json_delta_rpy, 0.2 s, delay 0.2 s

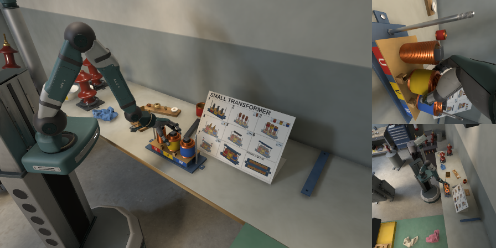R 482 212 99, 57 -23 -79, 37 93 0, 74, tips 15 2 124, 21 91 125, 4 91 125. Base. Camera 693 -685 814, -13 81 -57, 99 13 -4

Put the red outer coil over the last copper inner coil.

{"arm": {"position": {"x": 0.0, "y": 0.2, "z": 9.9}, "grip": 0.84}}
